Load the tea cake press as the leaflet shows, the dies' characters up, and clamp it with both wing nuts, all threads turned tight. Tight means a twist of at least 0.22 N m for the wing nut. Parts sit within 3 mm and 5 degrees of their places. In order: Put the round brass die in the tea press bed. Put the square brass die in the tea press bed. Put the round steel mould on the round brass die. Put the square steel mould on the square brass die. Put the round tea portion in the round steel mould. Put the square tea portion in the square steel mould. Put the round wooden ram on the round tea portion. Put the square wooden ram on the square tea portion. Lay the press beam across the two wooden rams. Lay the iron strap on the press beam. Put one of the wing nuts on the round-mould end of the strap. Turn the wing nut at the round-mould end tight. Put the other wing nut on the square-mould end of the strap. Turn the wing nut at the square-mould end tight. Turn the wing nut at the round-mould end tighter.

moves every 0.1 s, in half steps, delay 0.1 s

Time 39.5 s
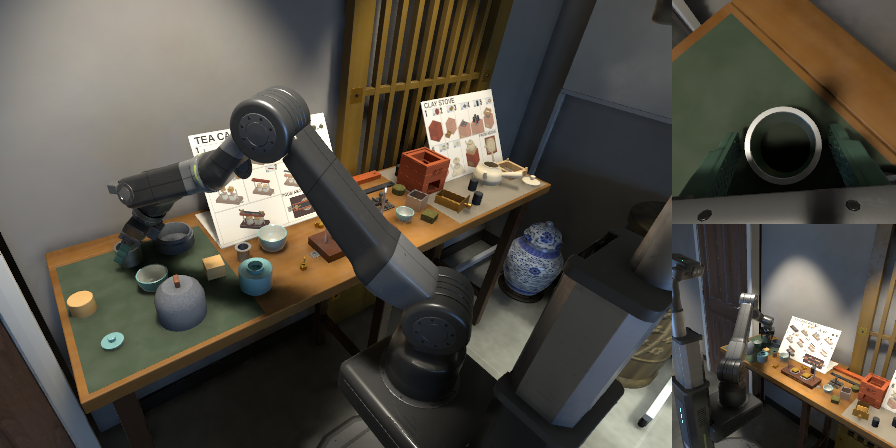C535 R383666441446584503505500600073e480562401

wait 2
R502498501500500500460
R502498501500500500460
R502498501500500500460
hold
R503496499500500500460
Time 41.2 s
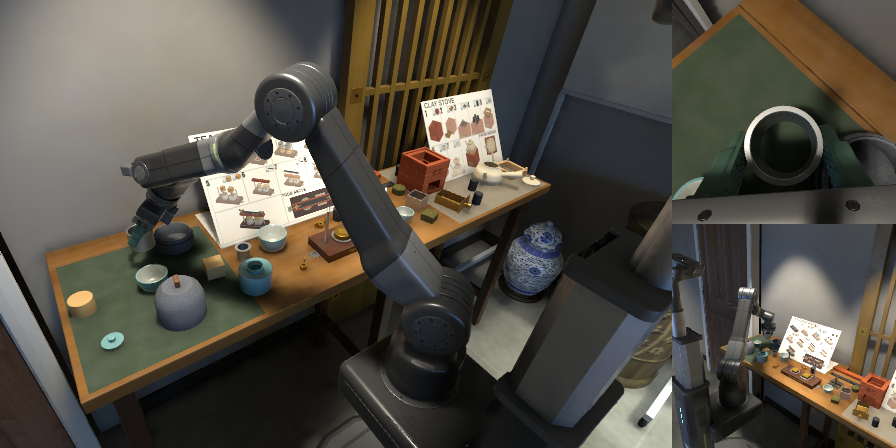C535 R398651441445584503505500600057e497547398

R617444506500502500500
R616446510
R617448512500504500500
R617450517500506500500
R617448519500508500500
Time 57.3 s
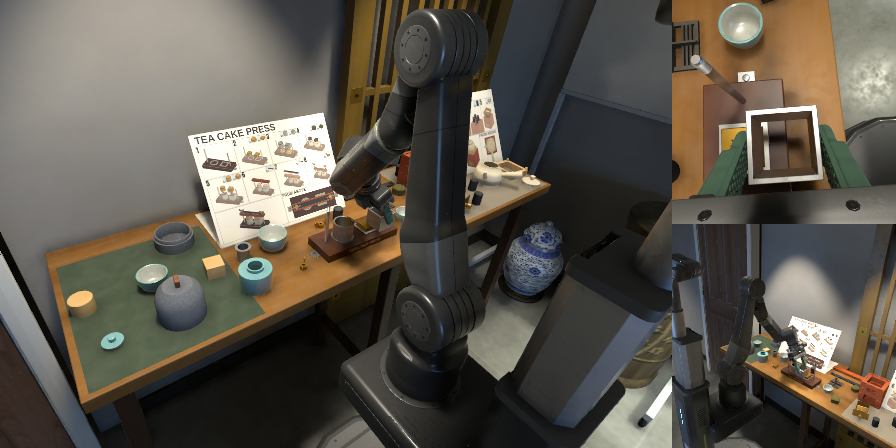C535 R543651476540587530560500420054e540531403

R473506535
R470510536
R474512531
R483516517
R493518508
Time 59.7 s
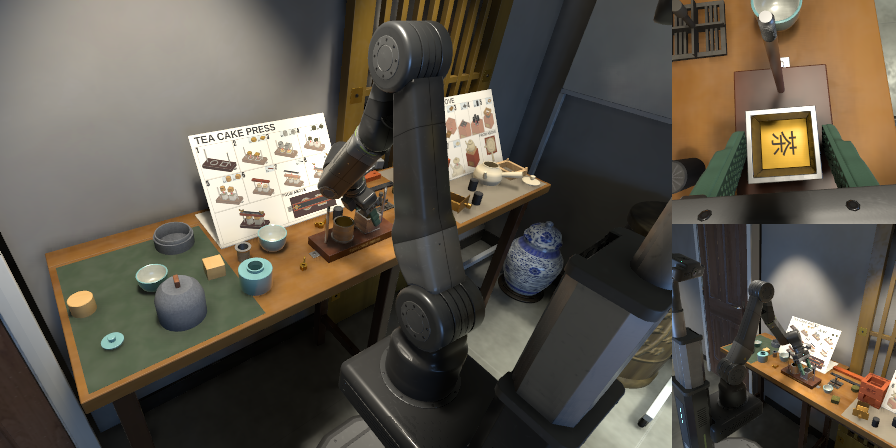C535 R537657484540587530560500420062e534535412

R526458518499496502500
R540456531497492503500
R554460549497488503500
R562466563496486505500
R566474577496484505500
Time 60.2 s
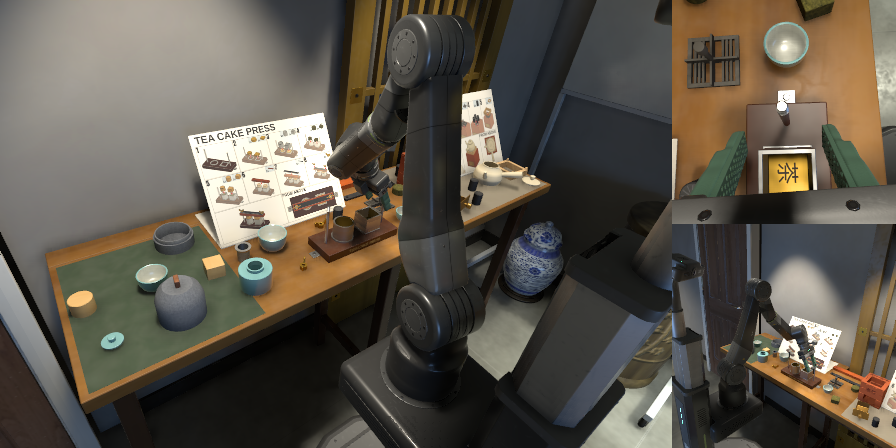C535 R546647493536588531566500425062e542533410

R562482586496482505500
R554496592497482503500
R544508597497482503500
R534522601497484501500
R528532604497488501500
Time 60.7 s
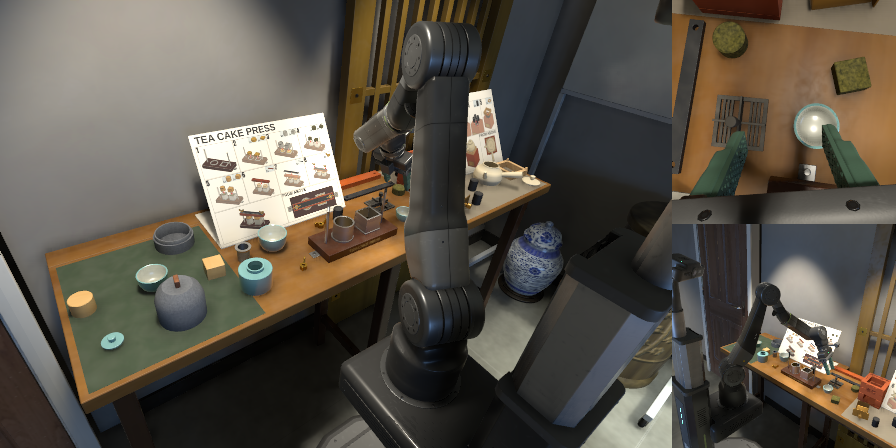C535 R561645517526591532577500436062e547539426

R523540602499488502500
R520540599499488502500
R516534585500490500500
R514526567500492500500
R510516544
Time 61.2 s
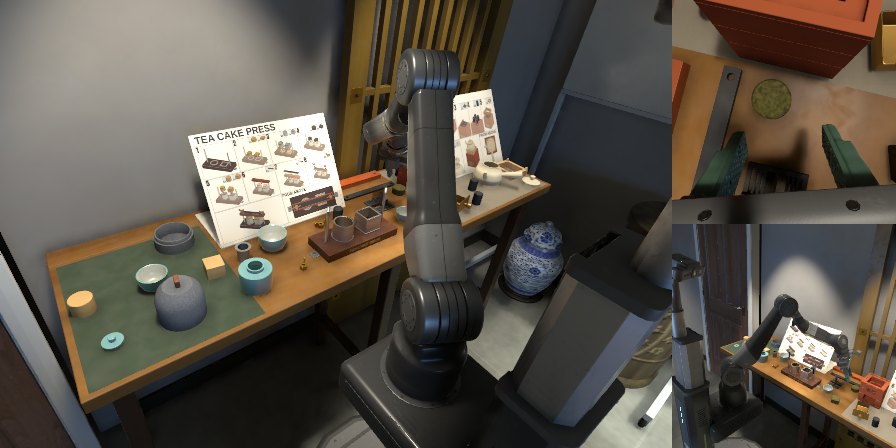C535 R566655543522592532583500444062e548554447

R505510527500498500500
R500504511
hold
hold
hold
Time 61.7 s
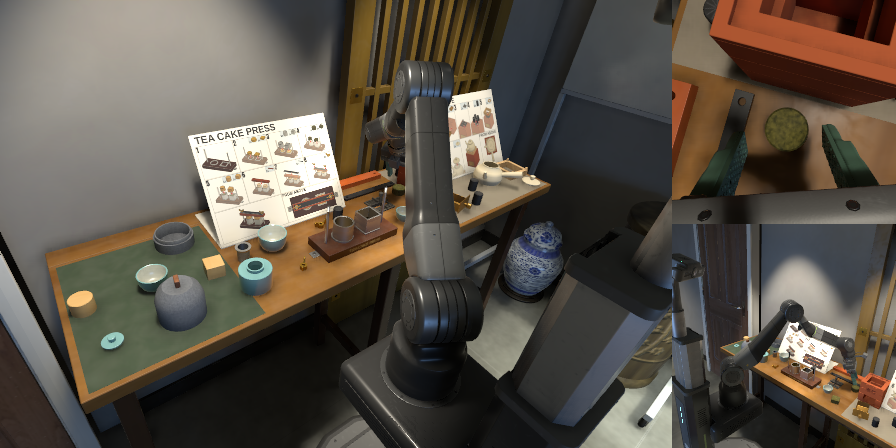C535 R568658548522592532584500445062e549557450

hold
hold
R497496497
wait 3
R504506499
R506514502502500501500
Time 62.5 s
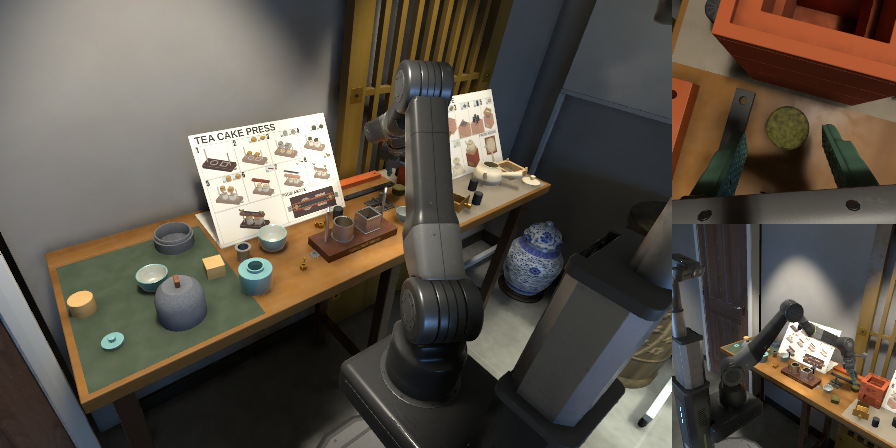C535 R567658548522592533584500445062e549557450

R509524505
R509530505
R507534505
R504532501
R503520499
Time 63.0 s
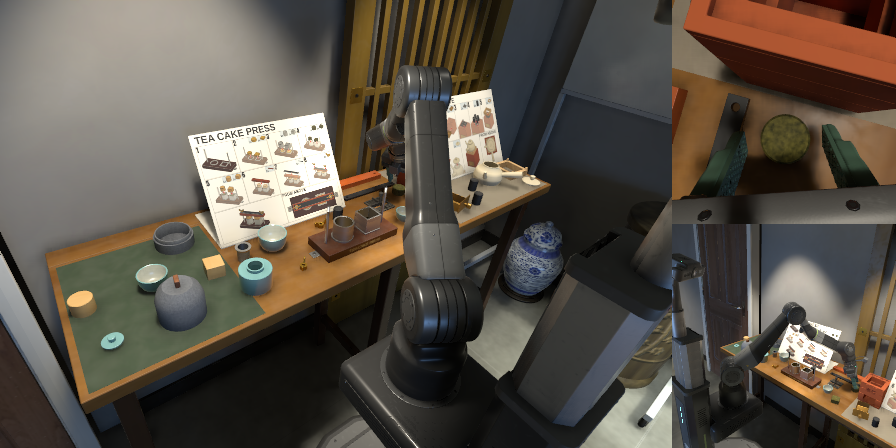C535 R569666550521592533584500445062e549561454

R501512498
hold
hold
hold
R499498497500500500460
R499498497500500500460
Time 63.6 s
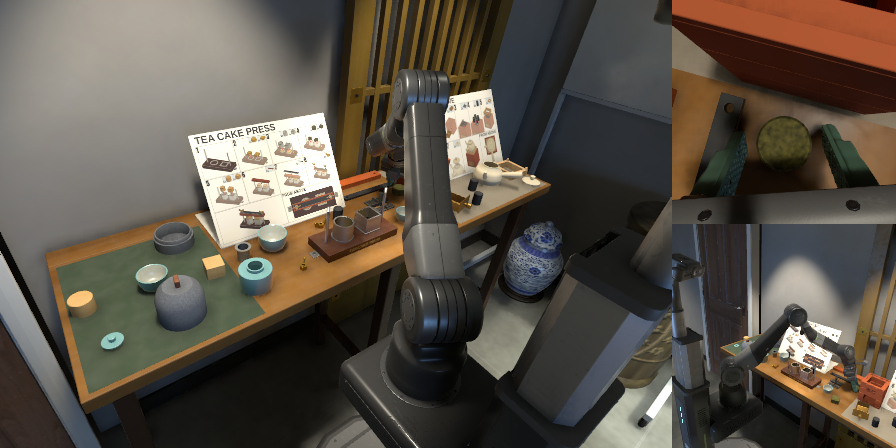C535 R569668550521592533584500445062e549562455

R499498497500500500460
hold
R501496498500500500460
R501498498500500500490
R501496498500500500490
R499490497500500500490
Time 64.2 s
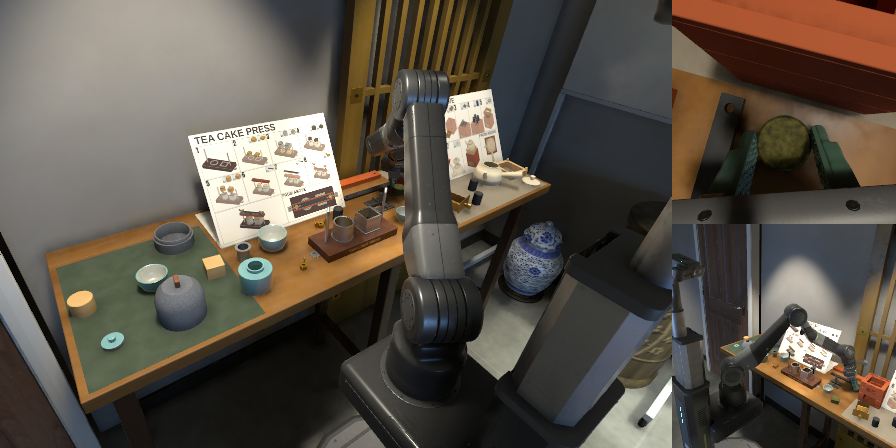C535 R569668550521592533584500445044e549562455

R497482497
R490470492500496500500
R479460486500492500500
R461452478502486501500
R446448468500482500500
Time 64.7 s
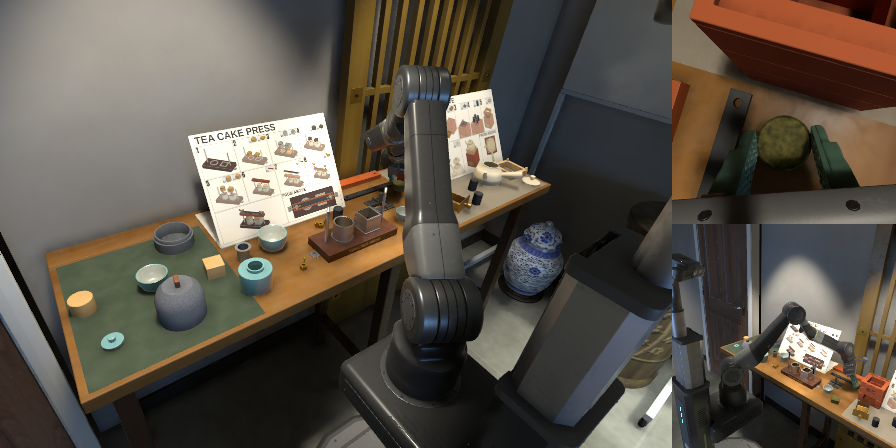C535 R566661548520592534586500449044e548557450

R430448453500476500500
R422450440500470500500
R421452429500468500500
R427454420499468502500
R435462410499468502500
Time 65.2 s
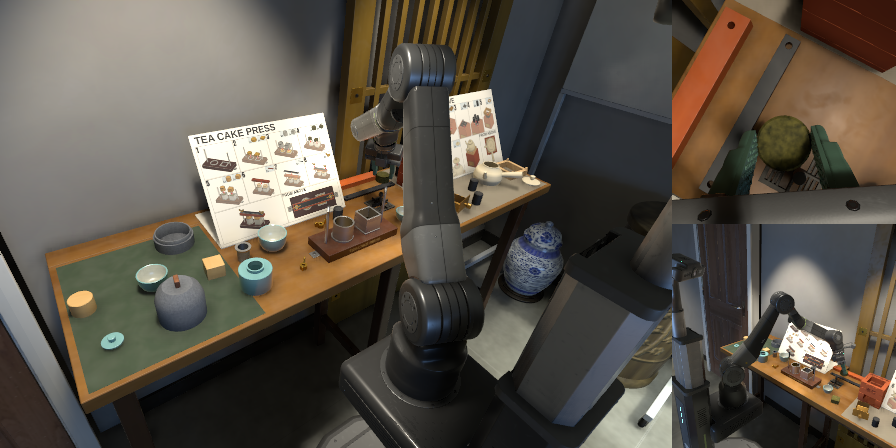C535 R547649534511592538596500472044e543543432

R440470402500470500500
R446480396498470499500
R450486392498468499500
R453490389499468502500
R454490386499468502500
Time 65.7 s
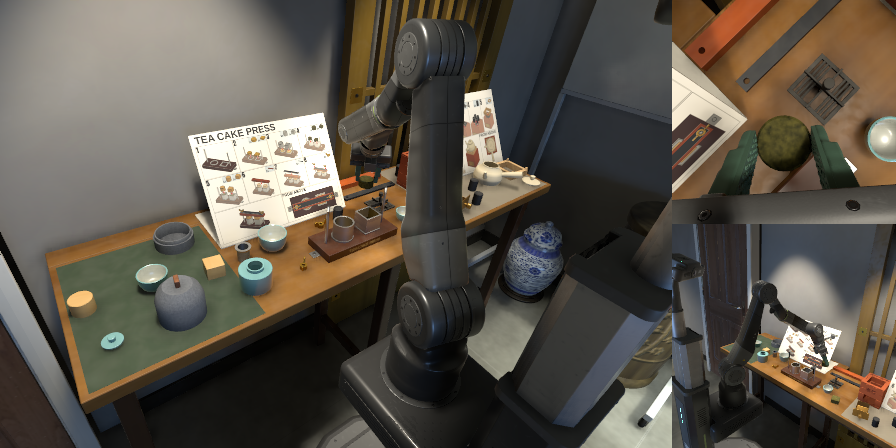C535 R532643507500592540600500500044e543532409

R461494384499470502500
R469498385498474499500
R482502385498478499500
R491504388499482502500
R499506402499488502500
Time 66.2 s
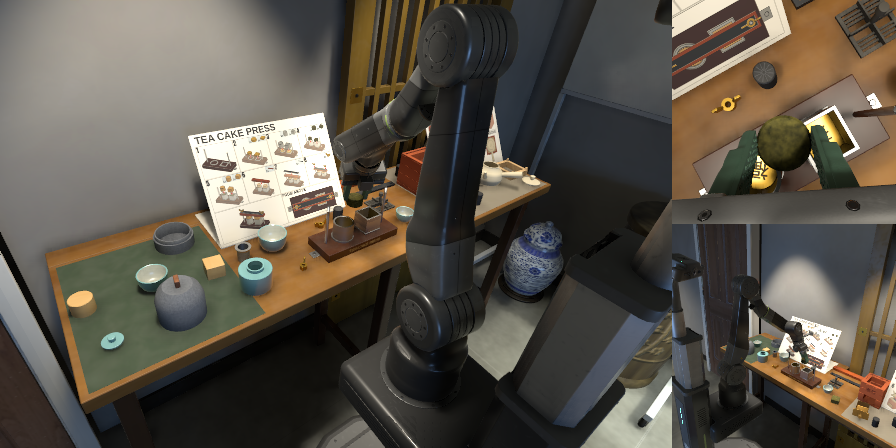C535 R524642477491592538597500524044e550526387

R505506421498492499500
R504506446
R503504467
R501502485
hold
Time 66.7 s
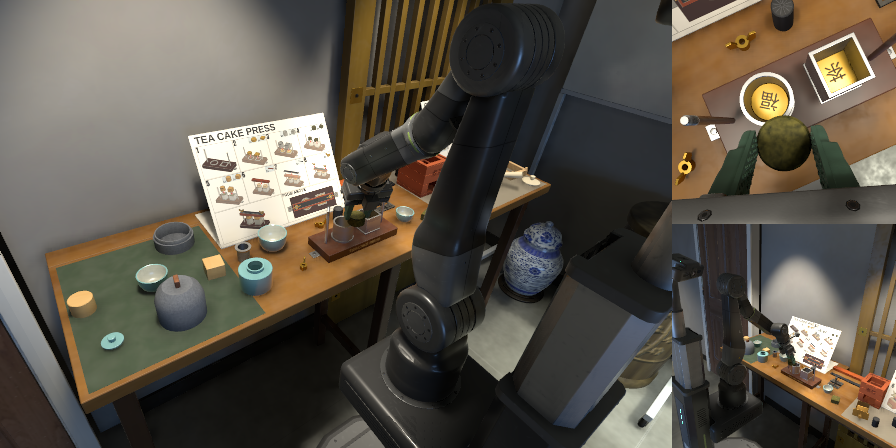C535 R525643461489592538596500529044e555525378

hold
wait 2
R502500501
hold
hold
R500500500
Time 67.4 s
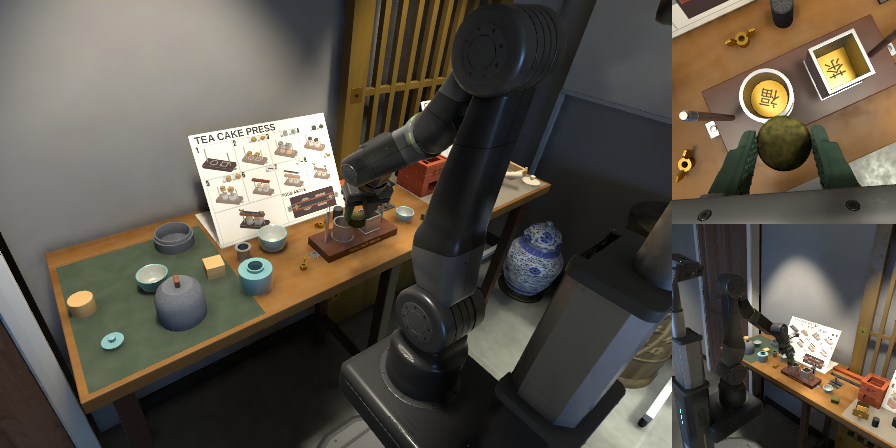C535 R525643462489592537596500529044e555525378

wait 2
R494502506
R488504515
R480508527
R473510535
R472512537
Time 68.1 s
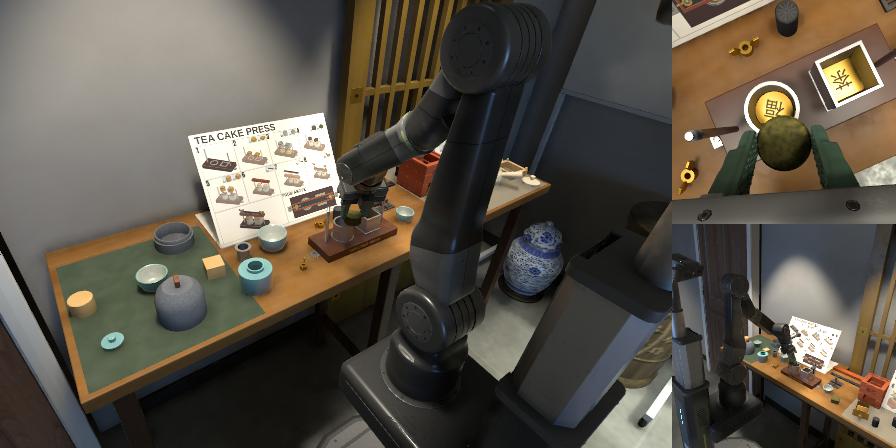C535 R521645467489592537596500529044e551526384

R476514532
R485518518
R494520506
R499522502
R500522500
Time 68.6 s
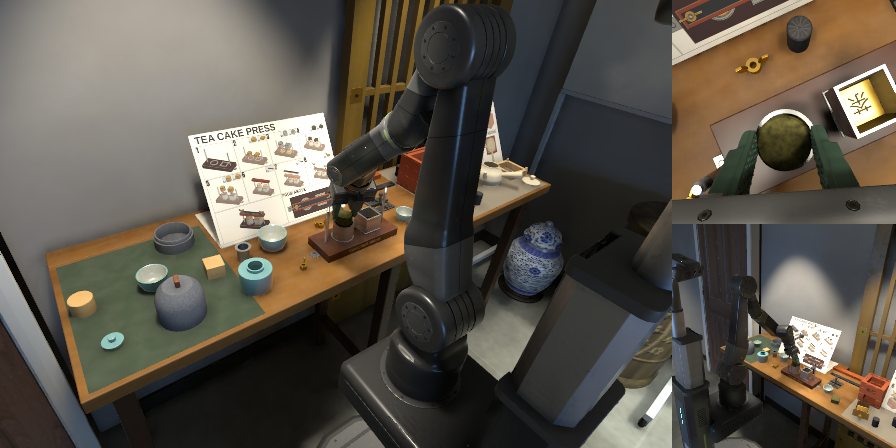C535 R518650471489592537596500529044e545527392

R501516498
R501508498
hold
R500502500
R500500500
hold
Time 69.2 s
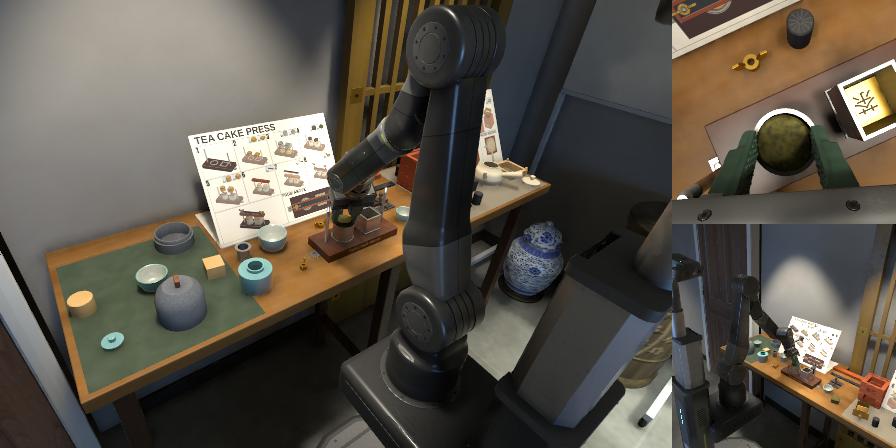C535 R518653471489592537596500529044e544528394

R500500500500500500510
hold
hold
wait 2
R501500498
hold
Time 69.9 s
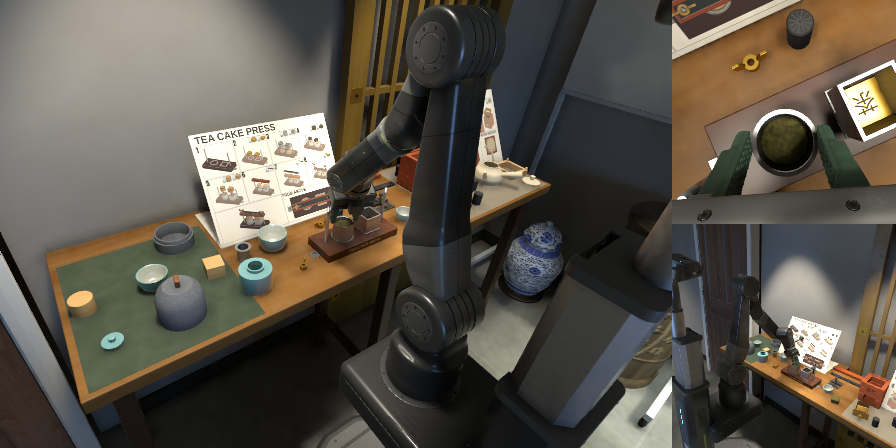C535 R518653471489592537596500529054e544528394

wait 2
R500494500
R504488499
R516480502500506500500
R533476503500516500500
R555476507502526501500
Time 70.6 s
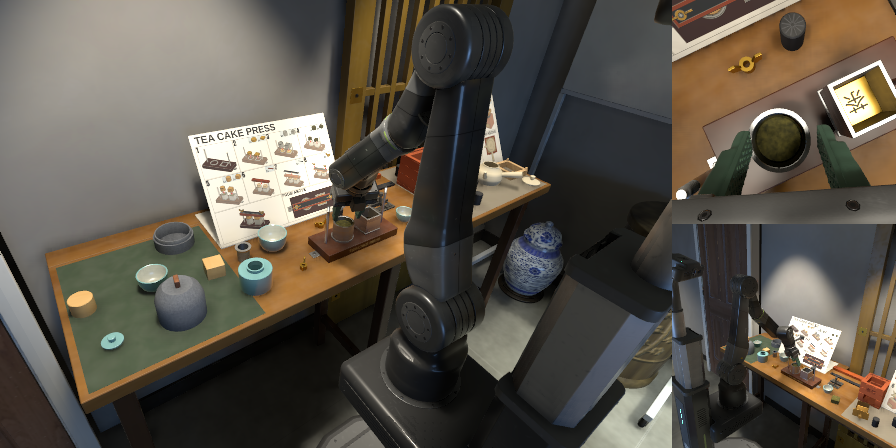C535 R521649472490592538597500524054e546527391

R577480511500534500500
R598488516500542500500
R611494521500546500500
R616500525501546498500
R615504529501546498503
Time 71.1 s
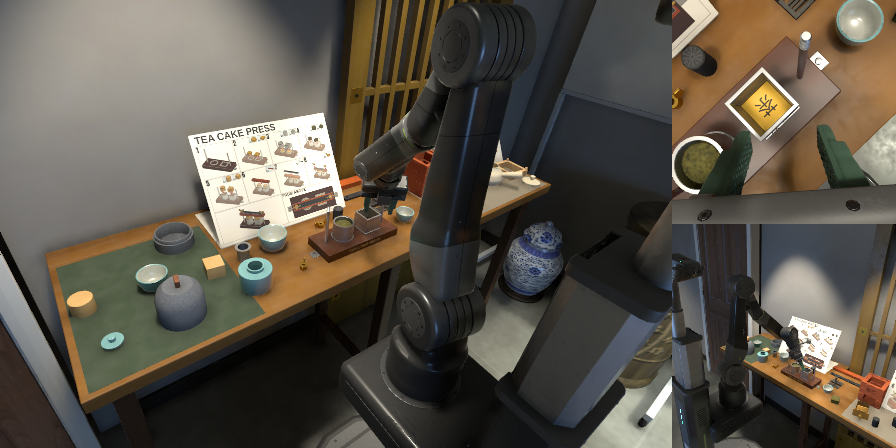C535 R547646476504592539599501487054e552527390

R609508539501542498500
R601514549501536498500
R593520561501532498500
R585526571501528498500
R576528578501524498500
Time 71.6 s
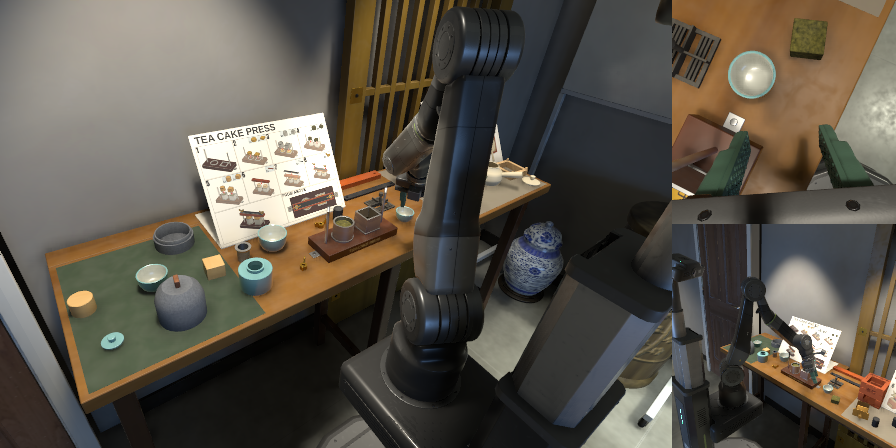C535 R573651491516592536590501456057e554530407

R569530580501520498500
R560526570501516498500
R547522557501512498500
R531514539501508498500
R518508521500506500500
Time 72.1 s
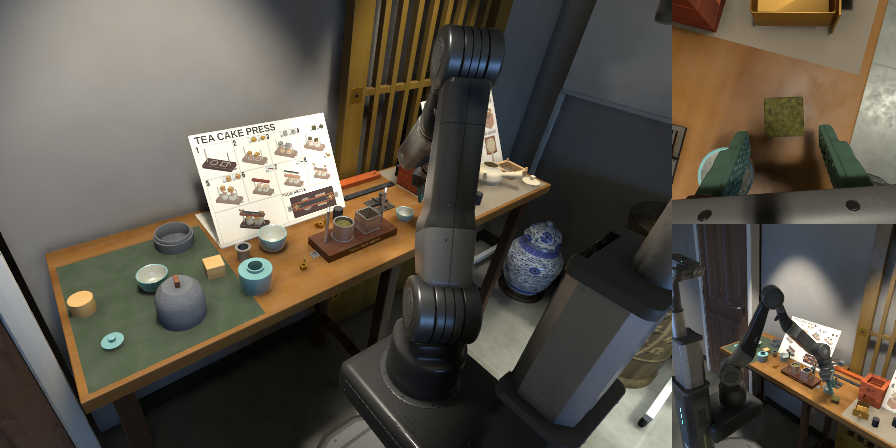C535 R587657507522592533583500445057e558538425

R507502509
hold
R501498498
hold
hold
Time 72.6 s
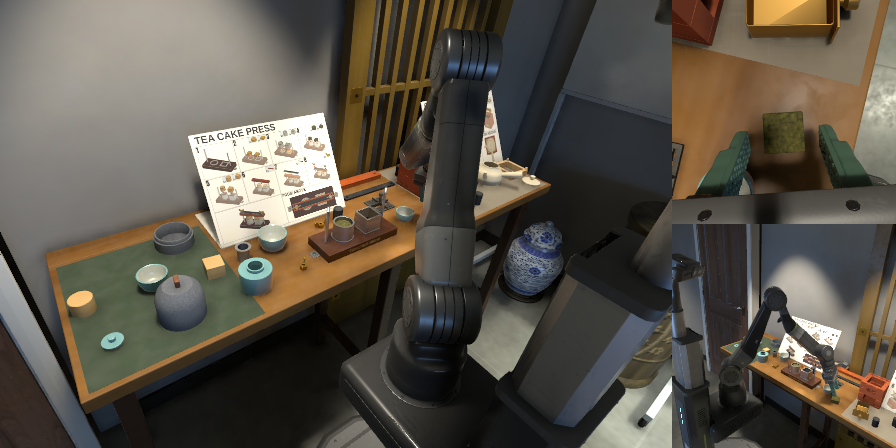C535 R588658509522592532582500443057e559539427

hold
hold
R497496497
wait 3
R500506500
R501514503
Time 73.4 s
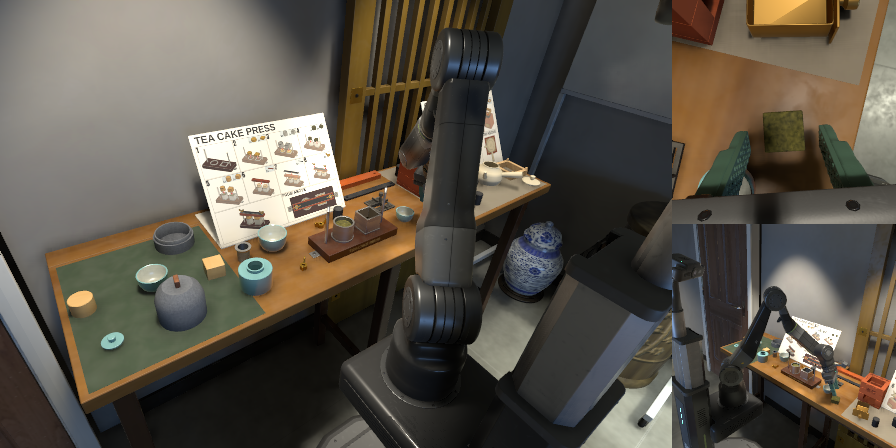C535 R588657509522592532582500443057e559539427

R502526505501502498500
R502534505501504498500
R501536504
R501530503
R500520500
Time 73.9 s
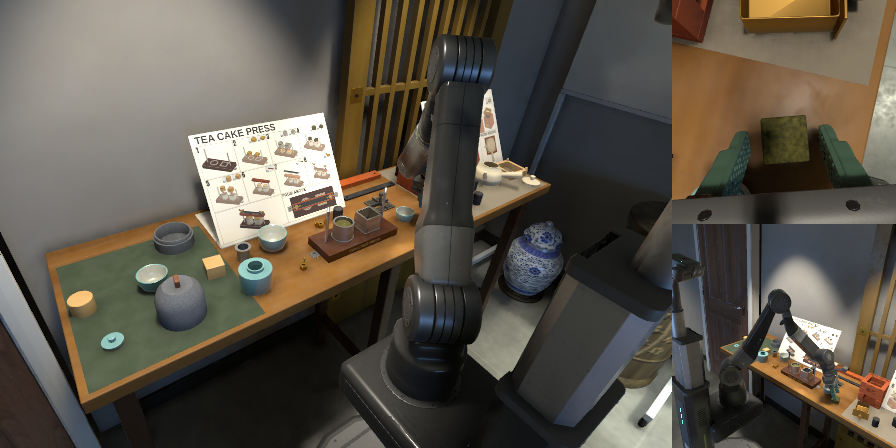C535 R588666510523592532581500442057e559543434

R501512498
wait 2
R499498497
hold
R499498497500502500460
R499498497500502500460
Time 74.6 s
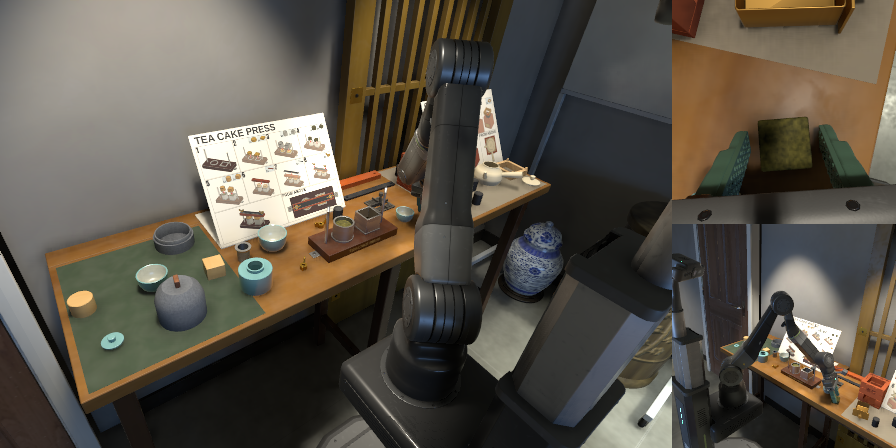C535 R589668510523592532581500442057e559544435

R499498497500500500460
hold
R501498498502500501460
R501498498502500501490
R499496497500500500490
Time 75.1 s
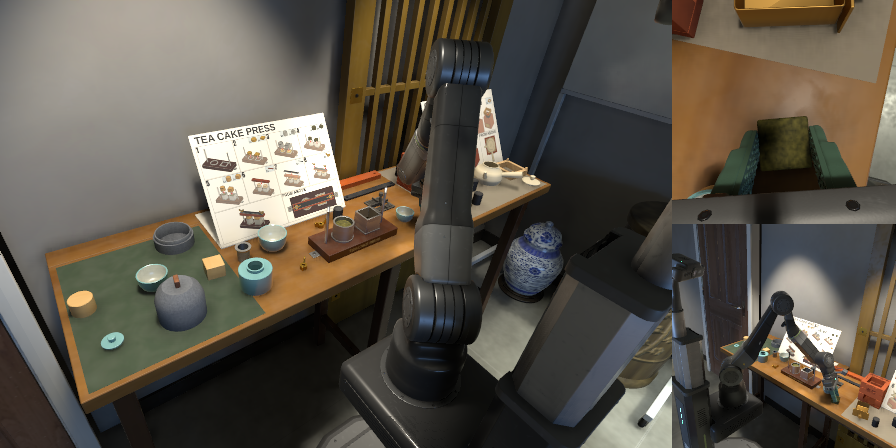C535 R589668510523592532581500442041e560544435

R499490497500500500490
R497482497
R491470488
R482460479500498500500
R469450461500496500500
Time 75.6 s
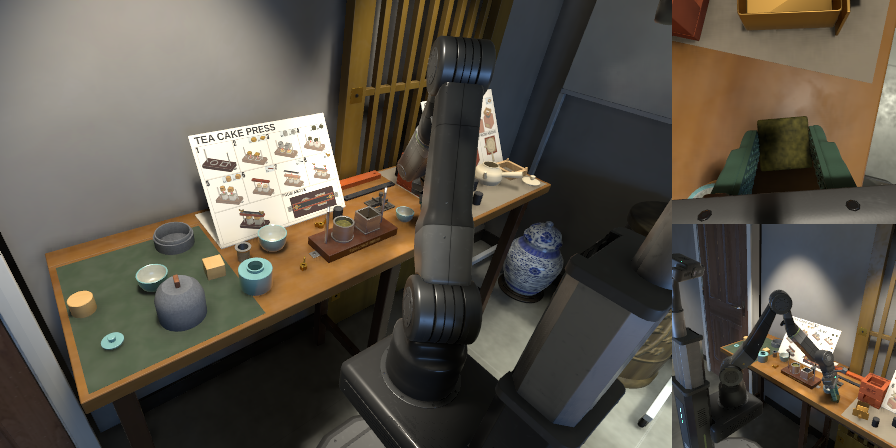C535 R587664509523592532581500442041e558541430

R456448446500494500500
R440450430500494500500
R429456419498494499500
R418464420498502499500
R413468424499514502500
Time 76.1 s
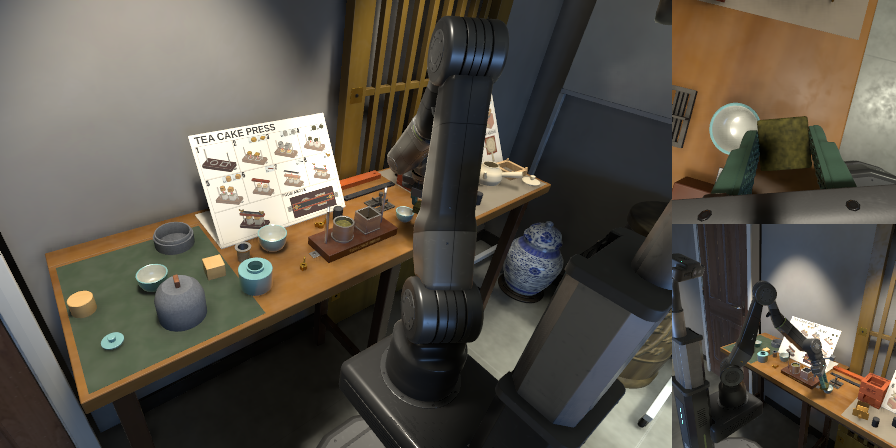C535 R573651493522592533584500446041e553531408

R407472433499526502500
R407476441499534502500
R413480452500536500500
R429484462498532499500
R450488473497522501500
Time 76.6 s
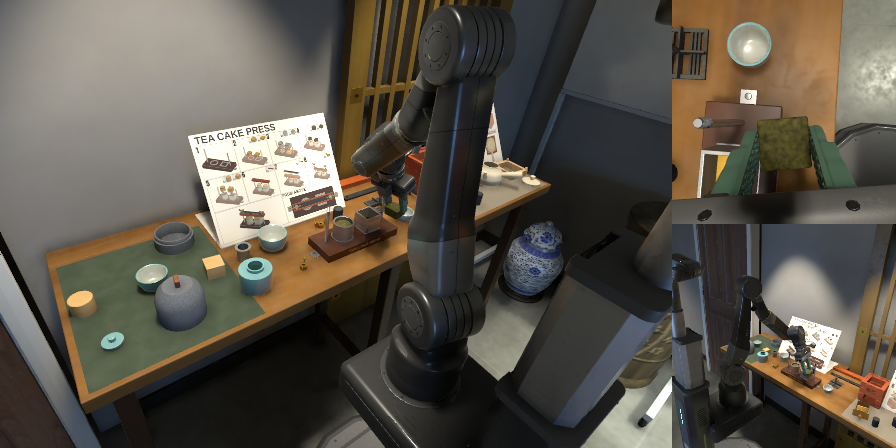C535 R550645477530591527567500426041e547528396

R467492484499514502500
R483496494
hold
hold
hold
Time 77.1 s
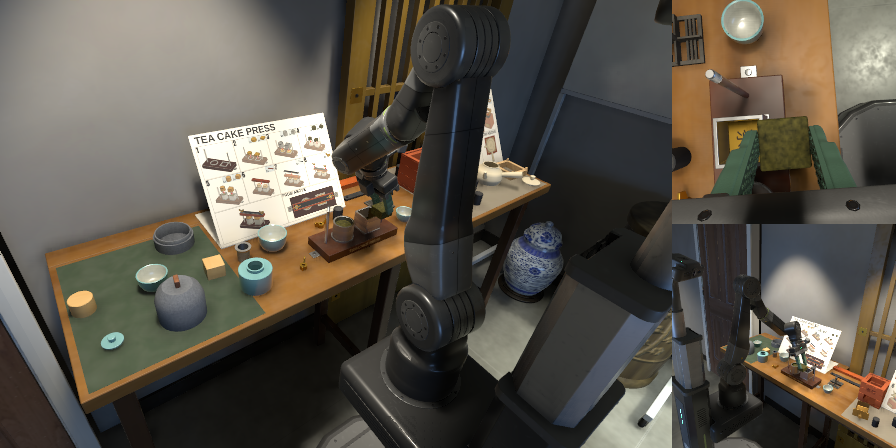C535 R544643474531592524561500420041e546528395

hold
hold
R502500501
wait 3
R496502505
R489504513
